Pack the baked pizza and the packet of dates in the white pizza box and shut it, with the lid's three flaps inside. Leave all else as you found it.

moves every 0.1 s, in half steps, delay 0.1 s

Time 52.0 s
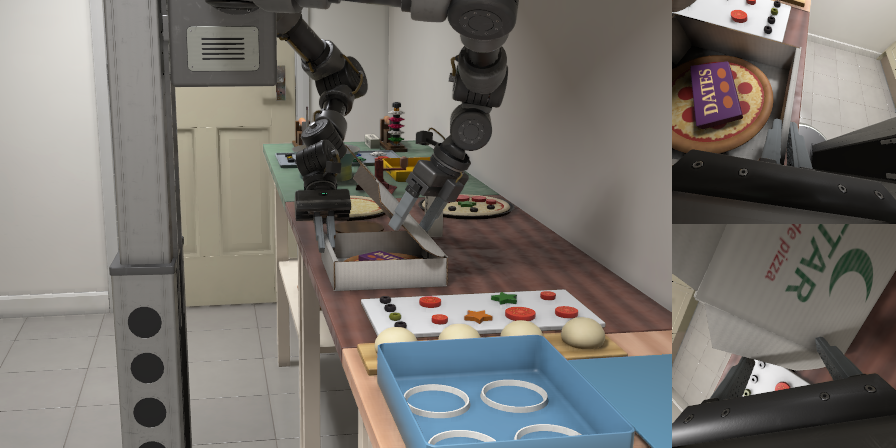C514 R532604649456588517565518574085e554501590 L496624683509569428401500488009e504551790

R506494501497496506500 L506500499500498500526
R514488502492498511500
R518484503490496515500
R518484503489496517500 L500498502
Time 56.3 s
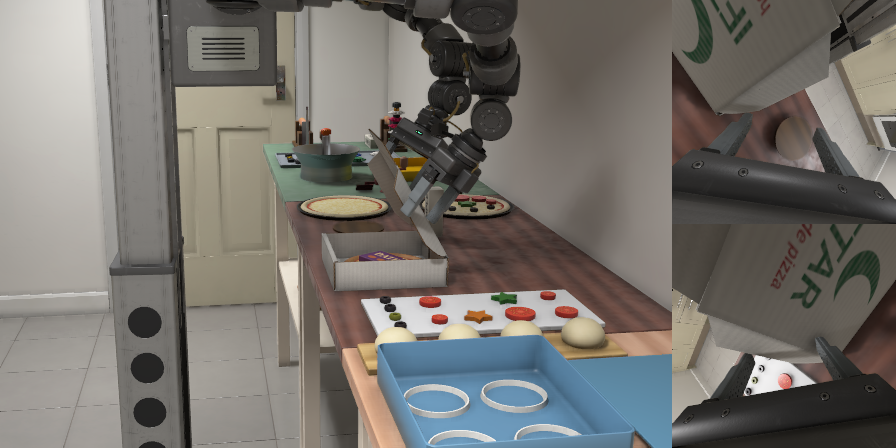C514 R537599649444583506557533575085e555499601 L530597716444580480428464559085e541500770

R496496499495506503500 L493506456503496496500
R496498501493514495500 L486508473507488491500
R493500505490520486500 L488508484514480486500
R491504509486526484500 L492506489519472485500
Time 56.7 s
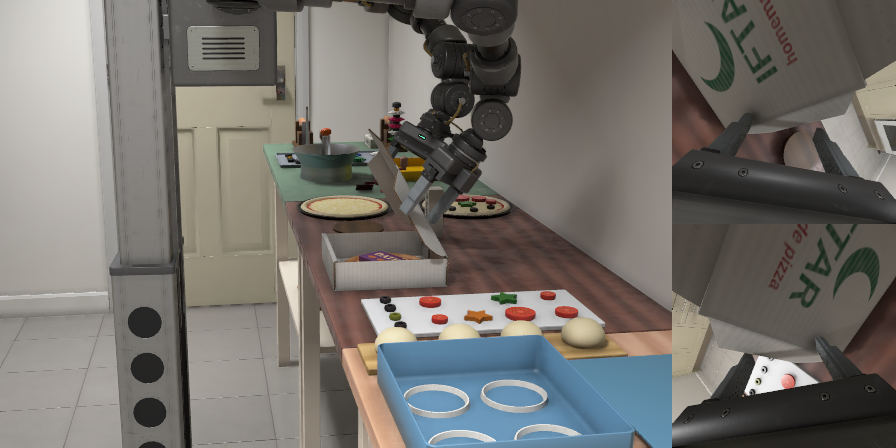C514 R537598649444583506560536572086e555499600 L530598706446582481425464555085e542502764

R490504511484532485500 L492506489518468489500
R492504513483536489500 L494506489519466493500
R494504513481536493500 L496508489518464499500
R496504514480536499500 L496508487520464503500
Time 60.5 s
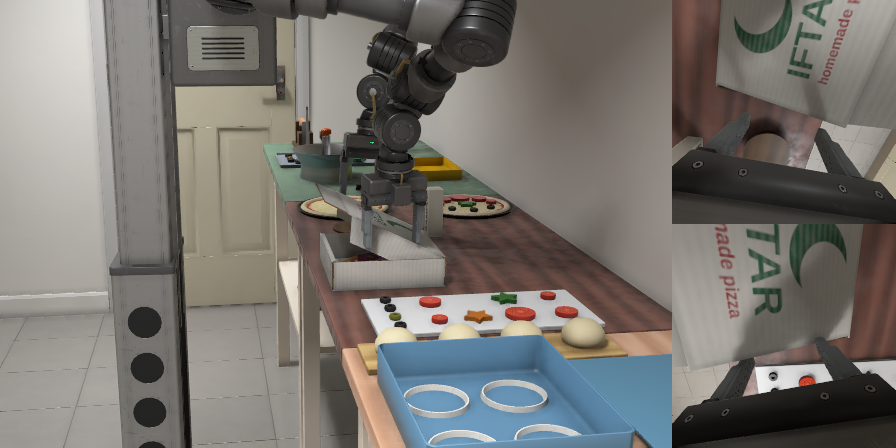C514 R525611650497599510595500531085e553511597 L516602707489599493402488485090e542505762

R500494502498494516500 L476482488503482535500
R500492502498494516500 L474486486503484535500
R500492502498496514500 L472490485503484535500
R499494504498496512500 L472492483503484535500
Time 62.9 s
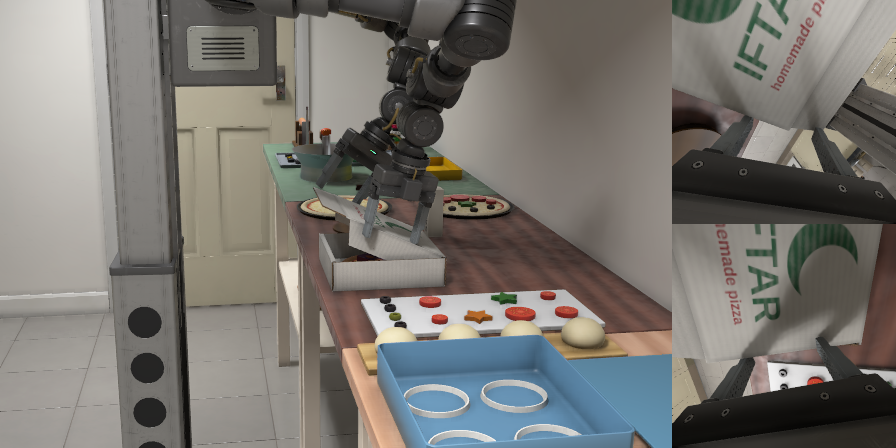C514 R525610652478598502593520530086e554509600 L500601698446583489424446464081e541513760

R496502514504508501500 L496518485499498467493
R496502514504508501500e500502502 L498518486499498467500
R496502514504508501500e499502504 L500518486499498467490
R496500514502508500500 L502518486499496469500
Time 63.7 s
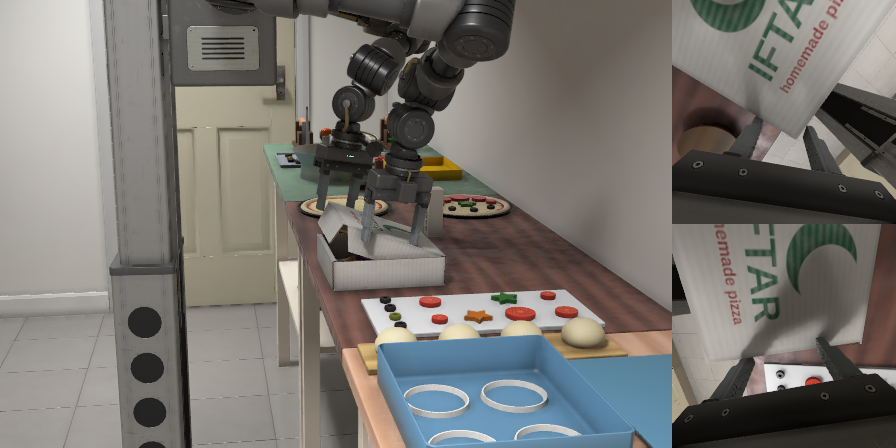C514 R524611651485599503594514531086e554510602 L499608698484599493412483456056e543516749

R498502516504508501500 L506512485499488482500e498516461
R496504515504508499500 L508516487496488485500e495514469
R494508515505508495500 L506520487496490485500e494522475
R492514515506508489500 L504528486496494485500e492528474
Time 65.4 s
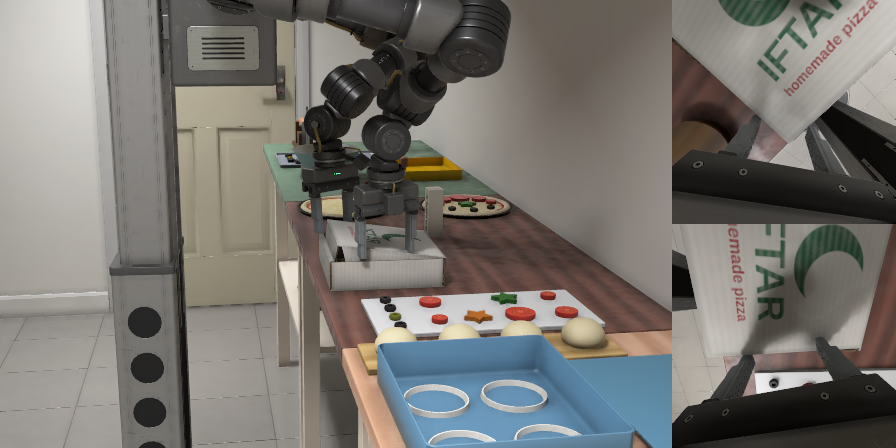C514 R523617652501600506593497536085e553515604 L499617697505600495419501441062e540525736

R502504498498496512500 L497464520499500504500
R500508498498498512500 L500460524500506502500
R498510498498500512500 L502462527500510500500
R496514497498500512500 L508464528500514500500
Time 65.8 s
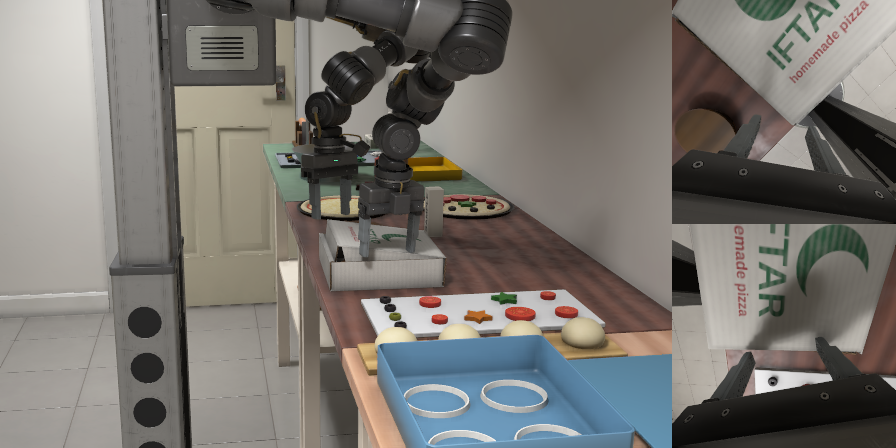C514 R523616651494600506592503539085e553514601 L498610701502600494419498441062e542520741

R496512497498500512500 L508466528500516500500
R496510497498500512500 L506468527500514500500
L503478519500510500500
R496508497 L503490509
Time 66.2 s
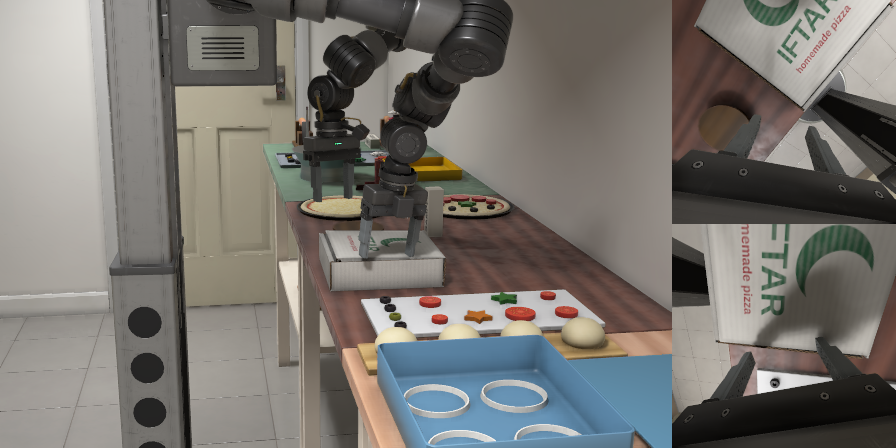C514 R523617651487599506591510539085e553515600 L499603707502600493414498450062e544513746

hold
hold
L502500500
hold
hold
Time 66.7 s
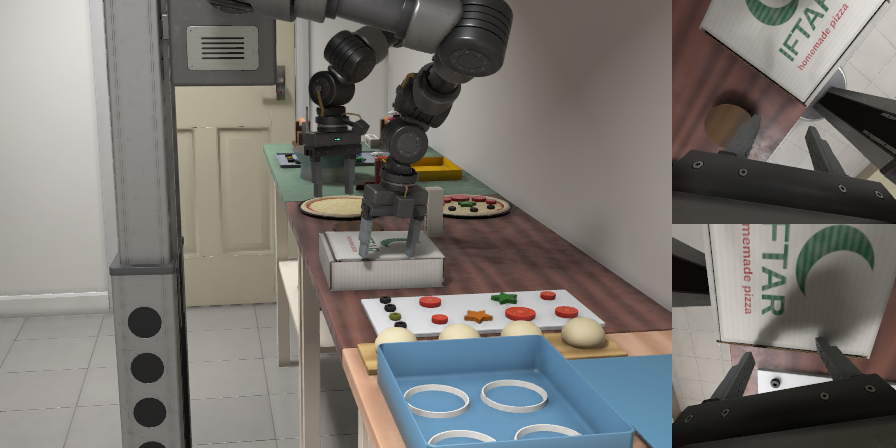C514 R523617651487599506591510539085e553515600 L499601708502600493413498451062e544511747

R498498498 L500498500500502500500
R497482493497500504525e506480503 L504496503500504500540
R500454486e509456491 L509488509500510500540
R501428480e512436478 L516480517500516500540
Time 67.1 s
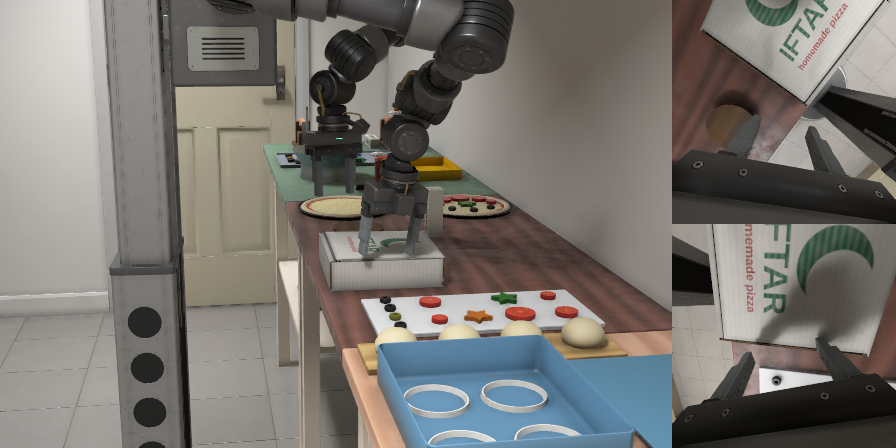C514 R523615650486599505591511539089e553514600 L500601708502600493412498453062e544511748

R503414470e508426463 L520472525500524500540
R501410466500500502500e503426458 L526468528500530500531
R505426468e500434462 L522472526502526500500
R501452478 L518480517502518500500
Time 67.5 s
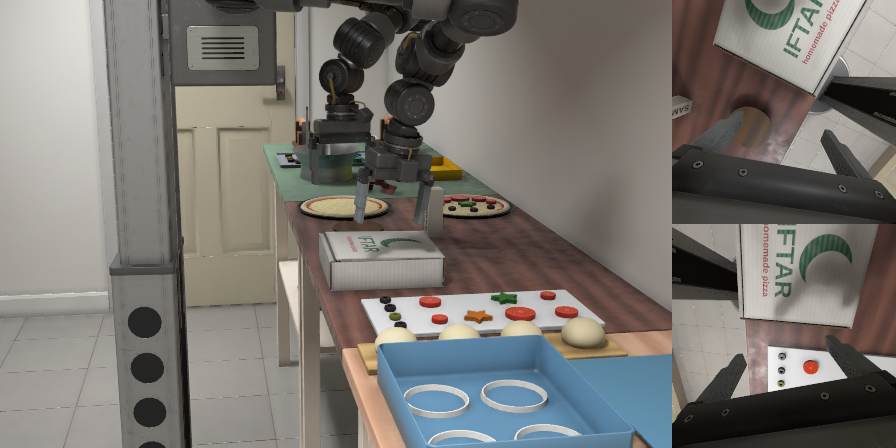C514 R523598644485599505591512539110e554500594 L504595713500600493405498469110e544505758

R502476488
L504496503
hold
hold
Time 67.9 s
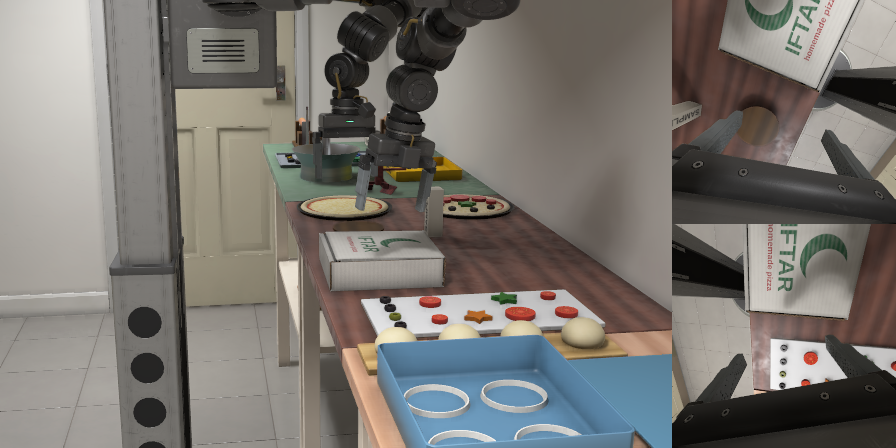C514 R524593642485599505591512539110e554494590 L506593715500600494403498475110e543501762

hold
hold
hold
hold
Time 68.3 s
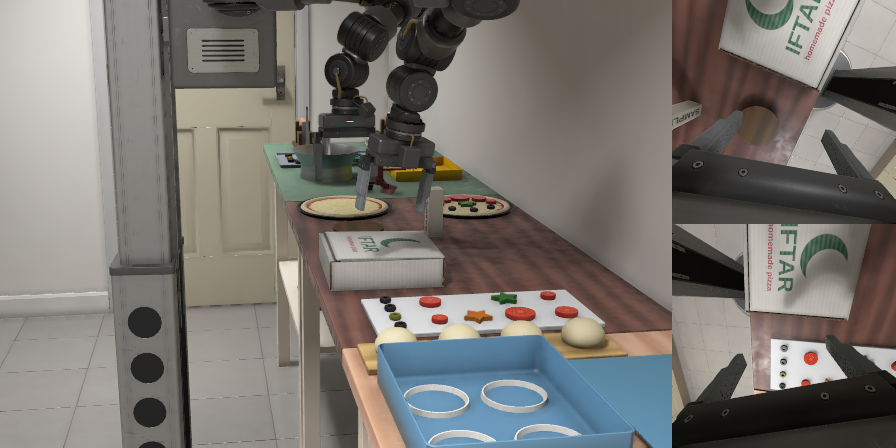C514 R524594642485599505591512539110e554494590 L506593715500600494403498475110e543501762

hold
hold
hold
hold
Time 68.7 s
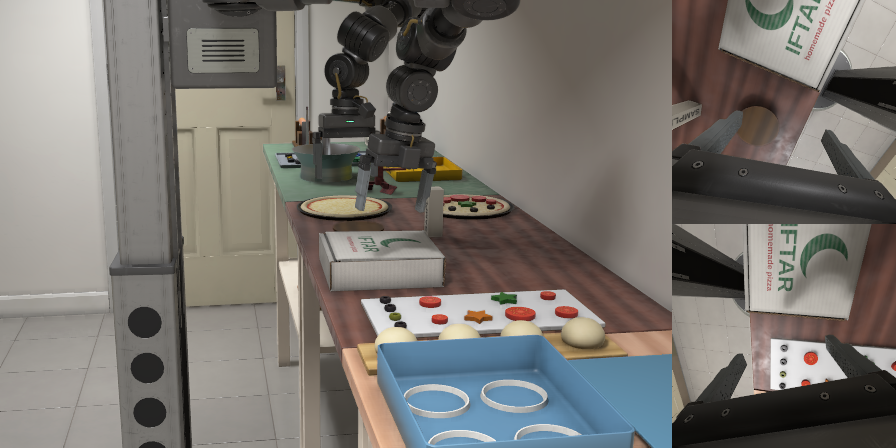C514 R524594642485599505591512539110e554494590 L506593715500600494403498475110e543501762

done
